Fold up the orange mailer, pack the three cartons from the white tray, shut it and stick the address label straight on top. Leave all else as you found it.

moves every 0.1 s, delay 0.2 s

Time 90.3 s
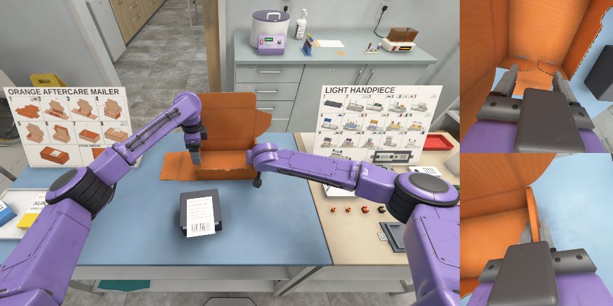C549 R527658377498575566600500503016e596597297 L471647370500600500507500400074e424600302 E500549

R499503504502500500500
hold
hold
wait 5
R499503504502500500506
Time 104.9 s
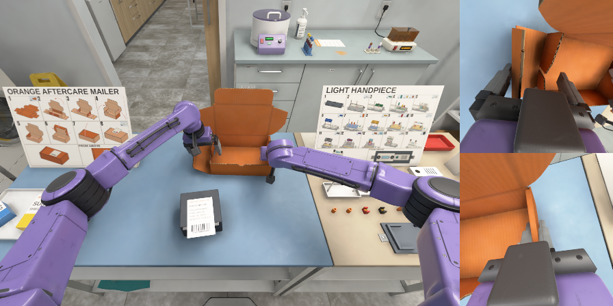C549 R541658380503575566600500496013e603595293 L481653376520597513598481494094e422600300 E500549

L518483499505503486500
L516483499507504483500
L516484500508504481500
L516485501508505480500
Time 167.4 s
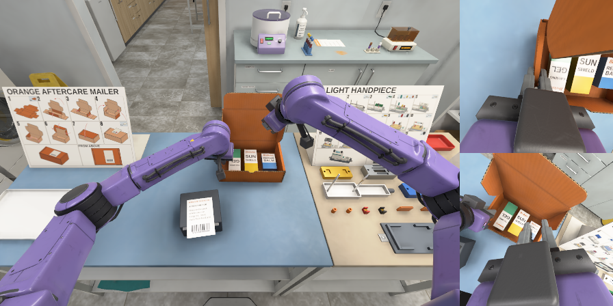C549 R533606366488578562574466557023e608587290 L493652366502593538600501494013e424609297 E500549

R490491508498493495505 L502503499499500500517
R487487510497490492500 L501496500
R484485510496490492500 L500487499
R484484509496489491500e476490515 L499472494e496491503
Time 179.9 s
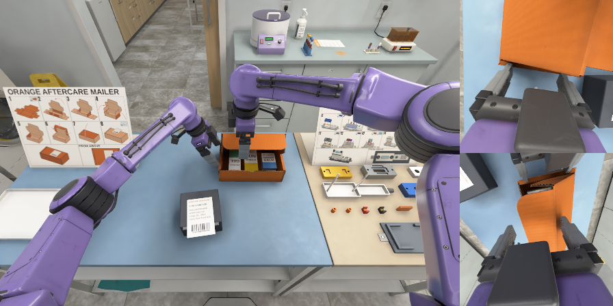C549 R512621356500600503502497600094e573550299 L490647369543590499498500400094e423606299 E500549

hold
hold
hold
hold
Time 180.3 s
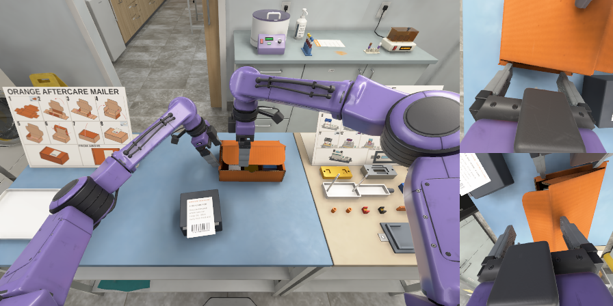C549 R512624350500599486502514599094e571555301 L490647369543590499498500400094e423606299 E500549

R500504506501500500481
R501505511504499500467
R501507513509499500500
R501507514515500500492
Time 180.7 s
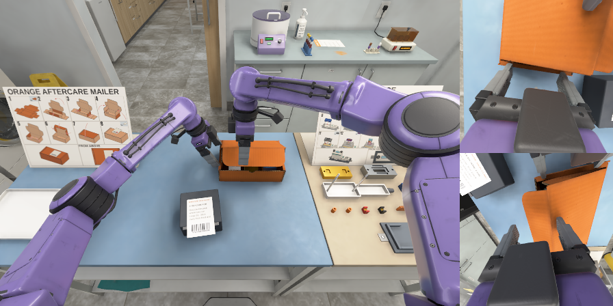C549 R512625351500599486502514599065e571555301 L490647369543590499498500400094e423606299 E500549

R501508512520500500500
R501507511523500500497
R501507508524500500500e516484490
R500507507524500500500e513484490
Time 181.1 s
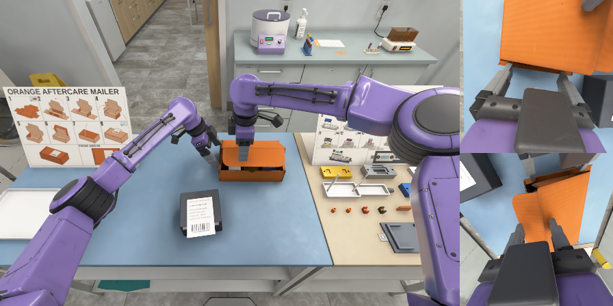C549 R512627354500600503501497600050e573553300 L490647369543590499498500400094e423606299 E500549

R500507506524500500500e509484490
R500506506524500500495e503483490
R500506507524500500500e499483490
R500505507523500500497e494484491
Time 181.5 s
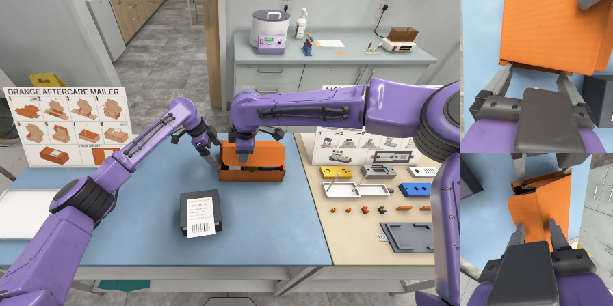C549 R512629356500595530501470595045e577548297 L490647369543591499498500400094e423606299 E500549

R500506507523500499500e490485493
R501505508522500499496
R501505508522500499500
R501504509522500500496 L500513500
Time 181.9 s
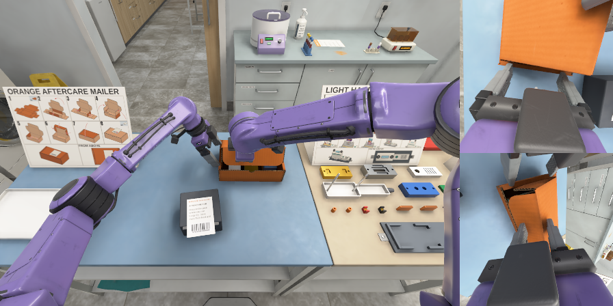C549 R513629358501584554501446584039e576542294 L490647369542591500498500400094e423605299 E500549

R500505508522500500500
R500506508521500500500
R500508506519500499500
R500510504516500500500
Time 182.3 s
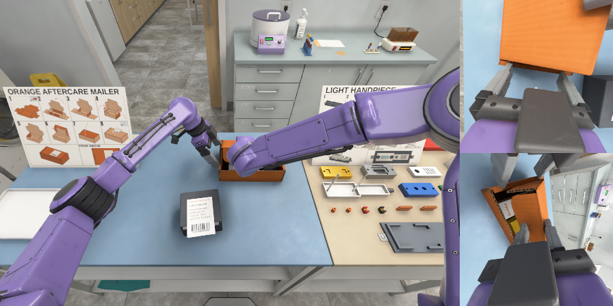C549 R513630359501568573501427568035e572540293 L490647369542591500498500400094e423606299 E500549

R500512501513500500500e491513509
R500512500510500500500
R500513499507500500500
R500514498505500500500
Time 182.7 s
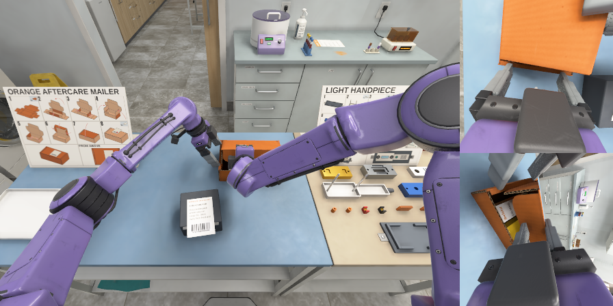C549 R513633359501554584501416554036e567542295 L490647369542591500498500400094e423606299 E500549

R500514497502500500500
R500514497499500499500
R500512497497500499500
R500510497495500500503
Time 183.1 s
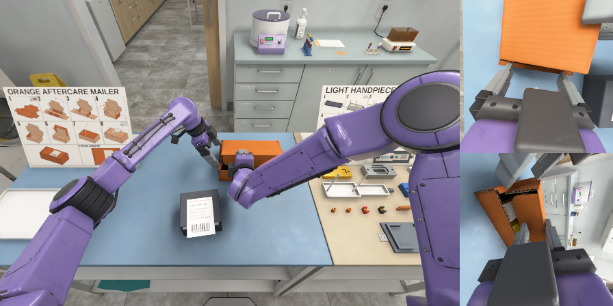C549 R512636357501550587501413550036e565545297 L490647369542591499498500400094e423605299 E500549

R500508496490500500500
R501507495485500500500
R501505496480500500500
R501505497477500500504
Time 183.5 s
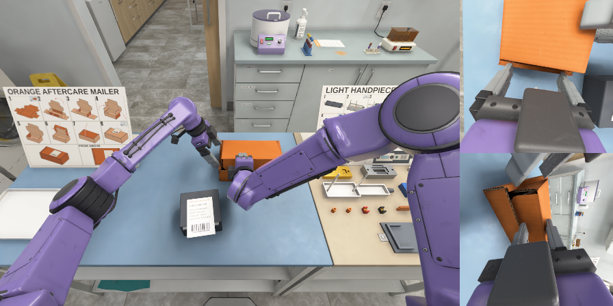C549 R512639355501555583501417555039e565546297 L490647369543591499498500400094e423606299 E500549

R500506497475500501500e514494495
R500506496474500501512e514499498
R499507494474500501500e513503500
R499507492475500501510e512506502
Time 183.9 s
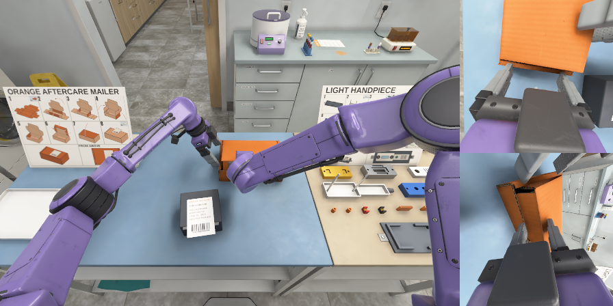C549 R513641353501574567501433574055e569543295 L490647369543591499498500400094e423605299 E500549

R499509490478500501500e510509504
R499509491481500501500
R500510493483500500500
R500510496485500500500
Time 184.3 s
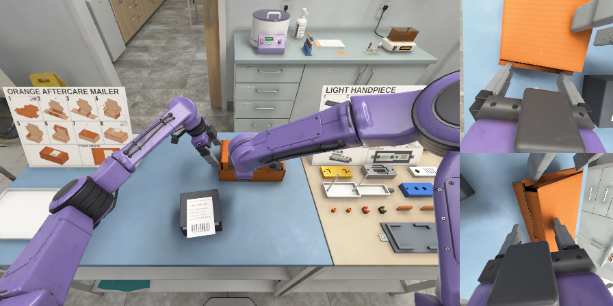C549 R513642350501589546501454589066e573544295 L490647369542591499498500400094e423606299 E500549

R500510499488500500500
R500510500491500501500
R500510501494499501500
R500511501495499500500
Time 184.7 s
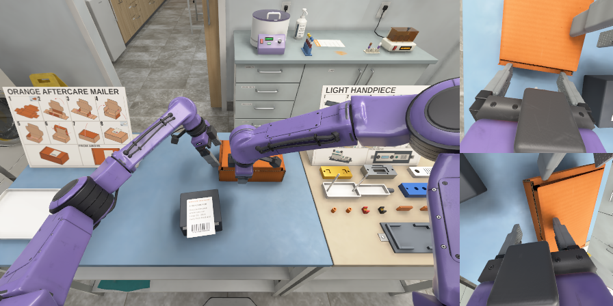C549 R512645348501595531501469595065e574548297 L490647369542591499498500400094e423606299 E500549

R500511502497500500500
R500511502
R500510502
R500509502
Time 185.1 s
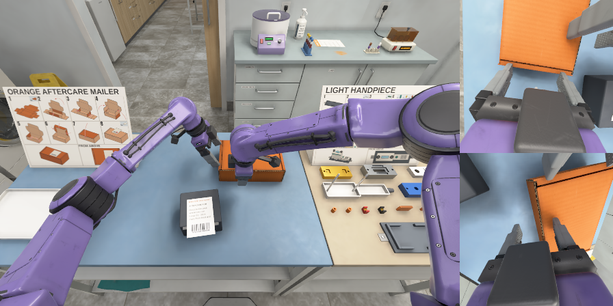C549 R512648348500596526501474596065e574551299 L490647369542591500498500400094e423606299 E500549

hold
hold
hold
R501501502 L500507500
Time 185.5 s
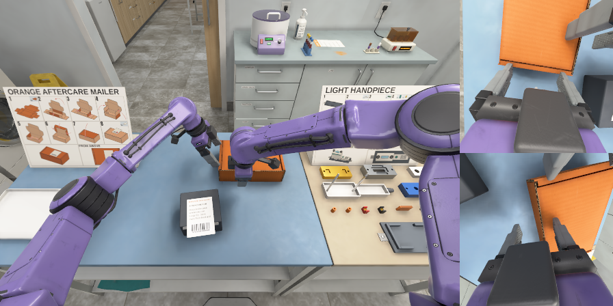C549 R512649348500596527501473596066e574551299 L490647369542591500498500400094e423606299 E500549

R501495502498500500484 L499500500
R501485500 L496489500e498496501
R500473497499500500500e508487493 L494478501500500502489e496492502
R496461492502499500500e508480488 L498465503502500502500e499486504
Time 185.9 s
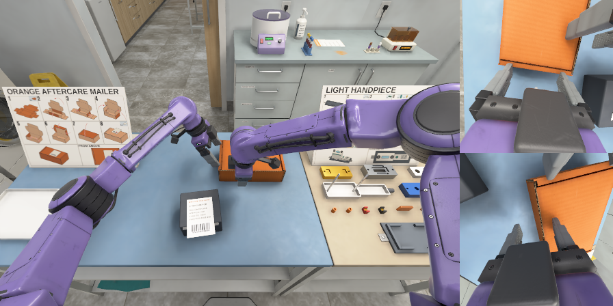C549 R512647347500596526501474596050e574550297 L490646368541591499498500400094e422605298 E500549

R492454488505499500497e505475485 L503461504506499504469e501482506
R487460486511499501500 L509468507511498507500
R484472486516498501497 L512480510515498510472
R482482486520497501500 L512489512518498511500
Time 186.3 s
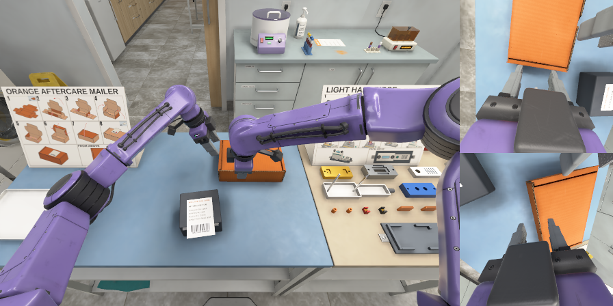C549 R511636345500596529501471596047e576545295 L489636369539592503499503400055e422602299 E500549

R481486484522497501500 L512492513520498512473
R480487483523497501500e474473481 L512493513520497512500e506497502
R480487482523497502495 L512493512520497511500e508498503
R480486482523497502500 L509495508514498508500
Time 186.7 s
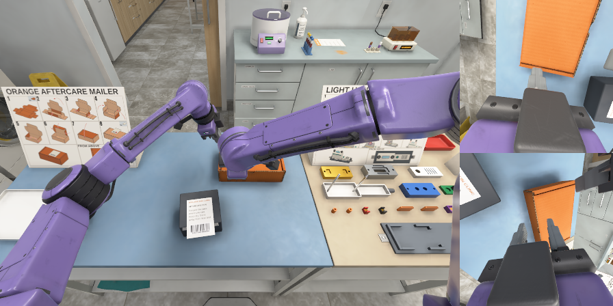C549 R505629340498587550499450587044e572535288 L493632373527594522500522403000e423598300 E500549

R480486482523497502497
R480486482523497501500 L502499502
R479486482523497501500
R479485482523496502500
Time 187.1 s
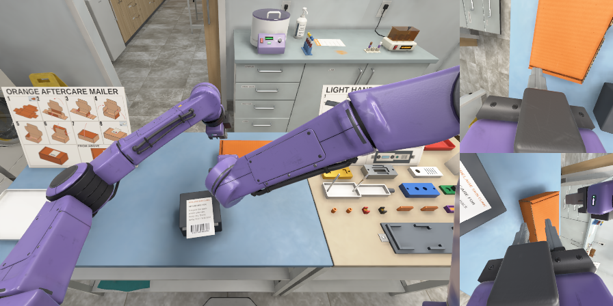C549 R499625334494571570497430571036e562528282 L496631376518592536499537407000e425597301 E500549

R479485481523496502495e459496484
R480485481523497502500e461502489
R481486481522497502500e467508496
R486490486516498501500e486515512 L500501500
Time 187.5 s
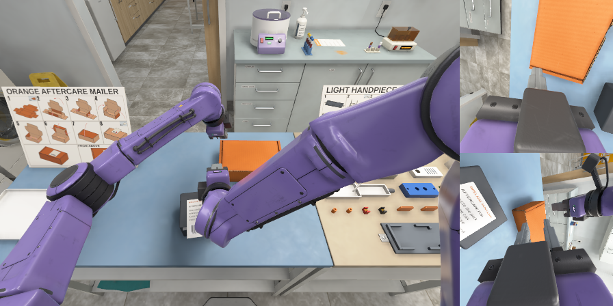C549 R492620329490551586496414551031e549525276 L496630376518592536499537407000e425597301 E500549

Re507522527
R497498498e523528538
Re530533541
R501500501501500500500e531537540
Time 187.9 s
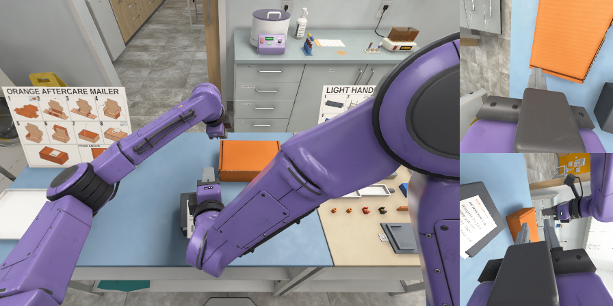C549 R488617324488536593496407535031e543528279 L496631376518591536499537407000e426597302 E500549

Re531541537
R500500500501500500497e529543533
R496496495506499501500e510533521
R490492490513498501500e486518508
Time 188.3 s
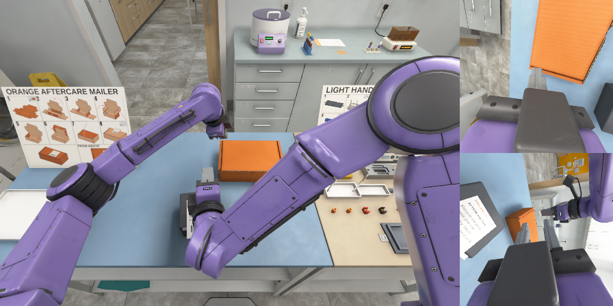C549 R488616324488535593496406535031e553539291 L496631376518592536499537407000e425597301 E500549

R489491488514498501500e476506500
hold
hold
hold
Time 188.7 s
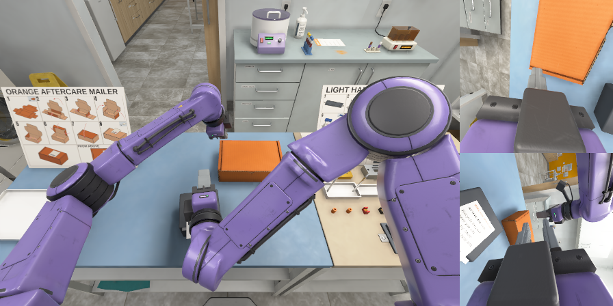C549 R485614321486523596497403523028e551548296 L496631376518592536499537407000e425597301 E500549

hold
hold
hold
hold
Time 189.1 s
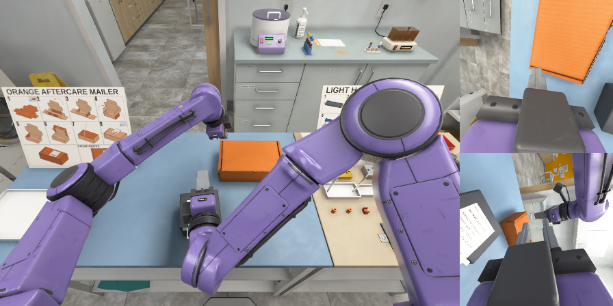C549 R485614321486523596497403522028e550548296 L496631376518592536499537407000e425597301 E500549

R499499498 L499500499
R499499497 L500500498
hold
hold
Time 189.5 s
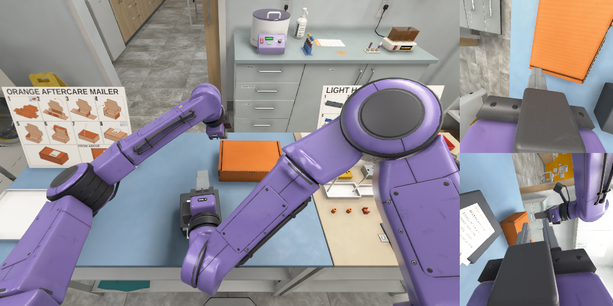C549 R485614321486523596497403522028e550548296 L496631376518592536499537407000e425597301 E500549

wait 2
L500500500
hold
B497500500
B486500500
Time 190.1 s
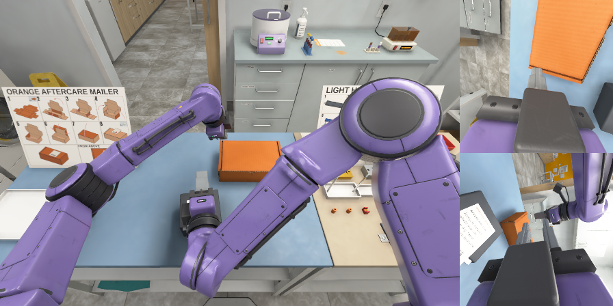C549 R484614320486523596497403522028e550547295 L496631376518592536499537407000e425597301 E500549

B470500500
L500497496 B456500500
B447500501
R500497494 B444500501
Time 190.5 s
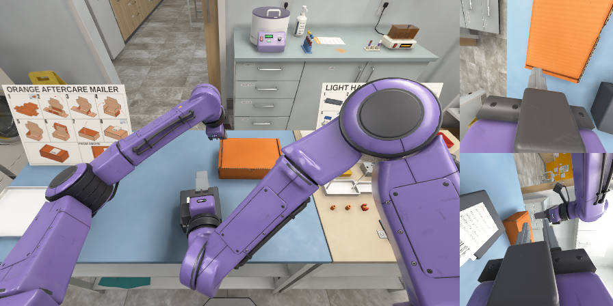C549 R484615319486523596497403523028e550547293 L496632375518592535499536407000e425597298 E500549

B447500500
B456500500
B470500500
L500502503 B487500500
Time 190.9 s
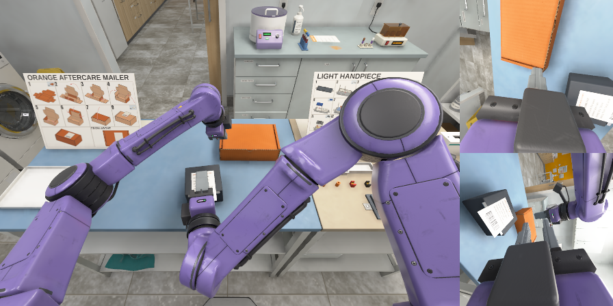C549 R484614321486522596497402522028e550548297 L496630376518591536499537407000e425597303 E500549

hold
hold
hold
hold
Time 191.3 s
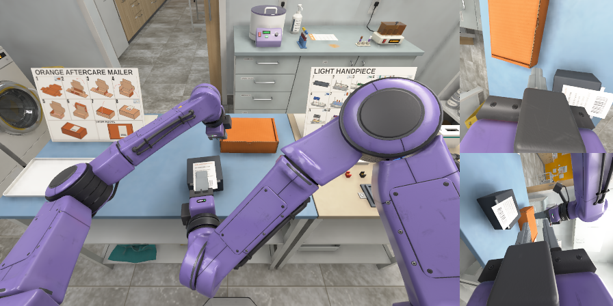C549 R484614320486522596497402522028e550547297 L496630376518591536499537407000e425597302 E500549

hold
hold
hold
hold
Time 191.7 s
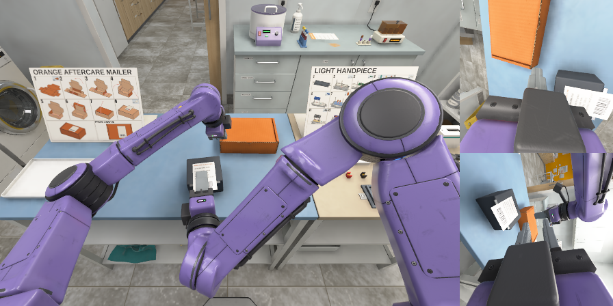C549 R484614320486522596497403522028e550547296 L496631376518591536499537407000e425597302 E500549

hold
hold
R500517499
R500535501e481519504
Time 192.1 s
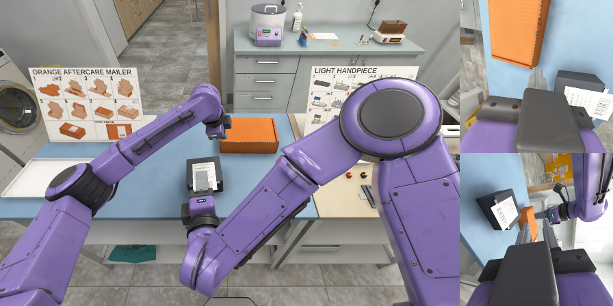C549 R484614320486523596497403522028e550547295 L496631375518592536499537407000e425597301 E500549

R500549502e475528506
R499551502e481538510
R499545500e490543512
R500538499e499543513
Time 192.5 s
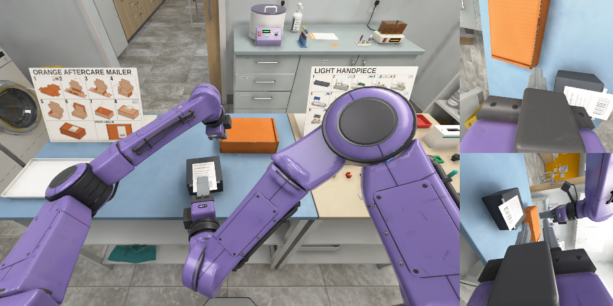C549 R484622321486522596497403522028e545552296 L496631376518592536499537407000e425597301 E500549

R501524499e502531509
R501513500
hold
hold
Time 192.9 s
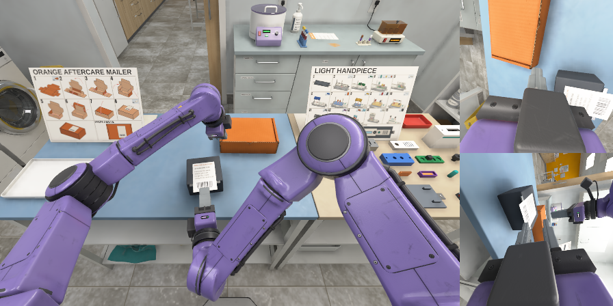C549 R484636321486522596497403522028e543566300 L496631376518592536499537407000e425597301 E500549

hold
hold
hold
hold
R500500501
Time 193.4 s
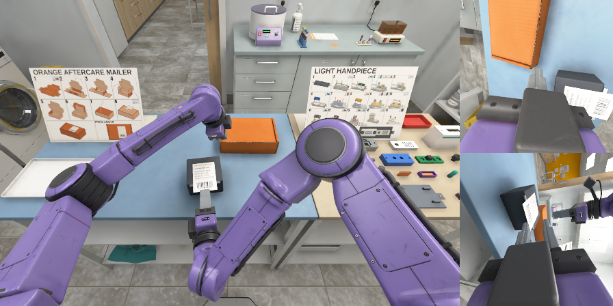C549 R484637321486523596497403522028e543567301 L496631376518592536499537407000e425597301 E500549

hold
R501500501
hold
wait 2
R499511505e500512502
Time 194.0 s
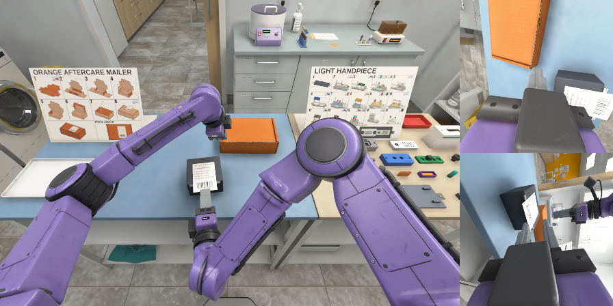C549 R484637321486523596497403522028e543566301 L496631376518592536499537407000e425597301 E500549

R498522510e504525505
R497524516e504524505
R497518520e504515503
R497509523e502503501
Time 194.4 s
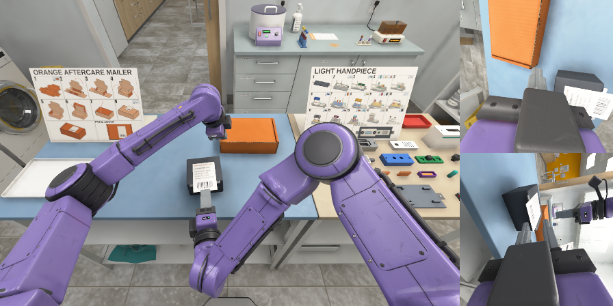C549 R484641323486522596497403522028e544569301 L496631376518592536499537407000e425597301 E500549

R496505523e501498500
R497502519
R498501514
hold
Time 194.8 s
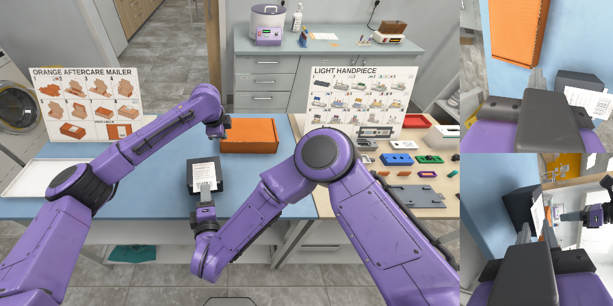C549 R483644330486522596497403522028e544573302 L496631376518592536499537407000e425597301 E500549

hold
hold
R500500500500500500472
hold
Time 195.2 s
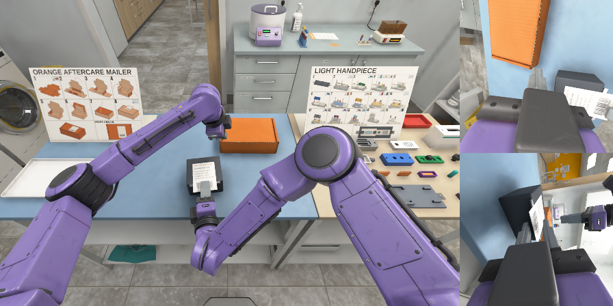C549 R483644333486523596497403522028e545572302 L496631376518592536499537407000e425597301 E500549

R500500500
hold
hold
hold
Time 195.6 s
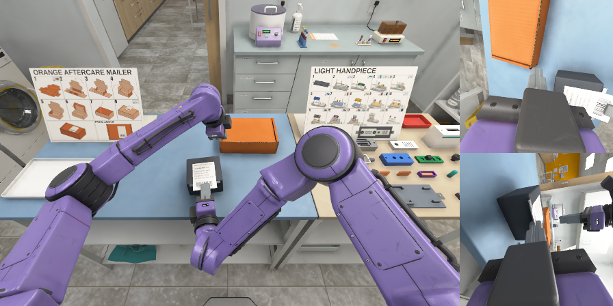C549 R482643333486521597497402521000e544572302 L496631376518591536499537407000e425597302 E500549

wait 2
R500503500
R500499500
R500495500
R500487500
R500478500
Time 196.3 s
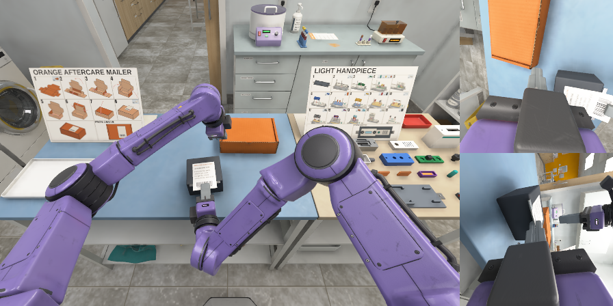C549 R483643333486521597497402521000e545571302 L496631376518592536499537407000e425597301 E500549

R500470501
R500464501e514476498
R500458502499500500500e518473497
R499456502e519472496
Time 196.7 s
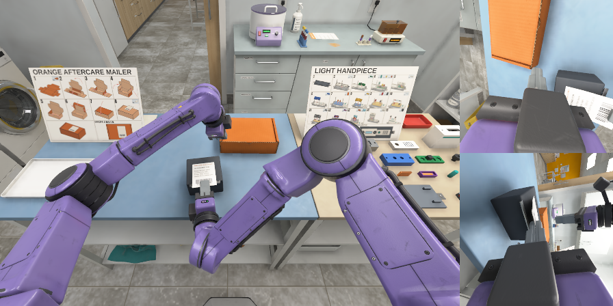C549 R483638333486523596497403522000e546567301 L496631376518592536499537407000e425597301 E500549

R499466502499500500500
hold
R500493500
hold
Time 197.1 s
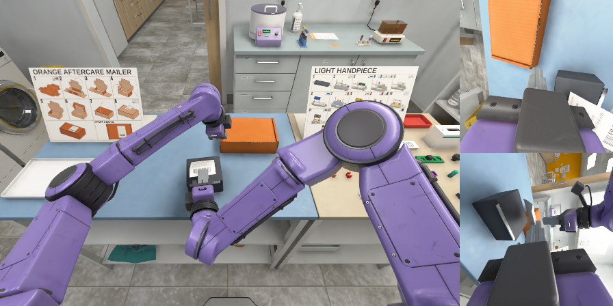C549 R482625334486524596497403523000e552558300 L496631376518592536499537407000e425597301 E500549

hold
hold
R518499512500502500500
R536498524500504500500
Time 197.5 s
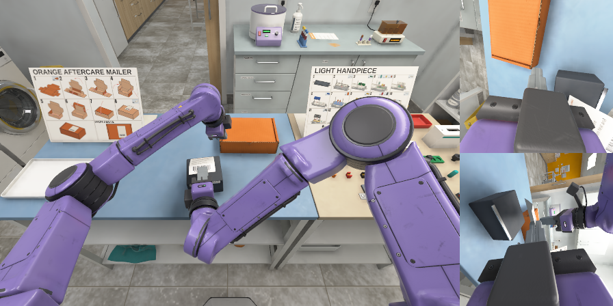C549 R482623334486524596497403524000e553557300 L496631376518592536499537407000e425597301 E500549

R552497534501505500500e541488499
R557497537500506500500e544488497
R558497538501506500500e543488495
R557497537501506500500e542489493
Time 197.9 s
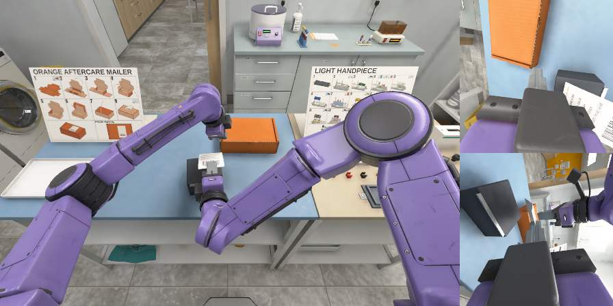C549 R493622341490523597497403523000e563554300 L496631376518592536499537407000e425597301 E500549

R557496537501506500500e540490491
R557497536500506500500e538491490
R553497534500506500500e533492490
R545497529500505500500
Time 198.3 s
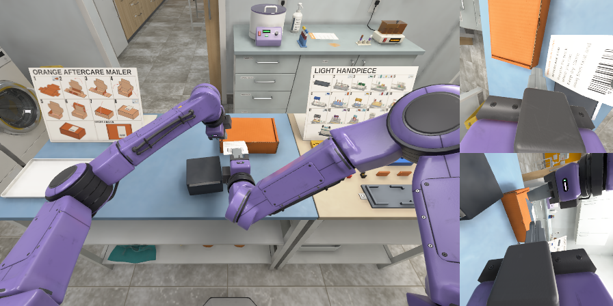C549 R512621354496523597499403523000e576550297 L496631376518592536499537407000e425597301 E500549

R530498519
hold
hold
hold
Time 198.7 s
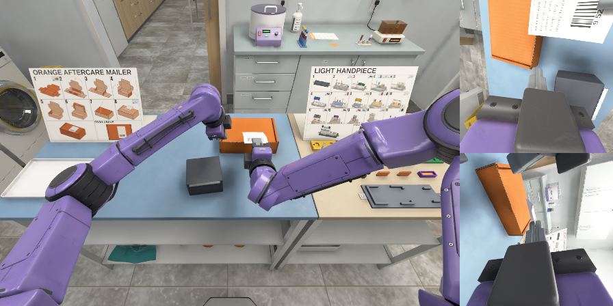C549 R525621362501523597500403523000e582549295 L496631376518592536499537407000e424597301 E500549

hold
hold
B504500500
B516500500
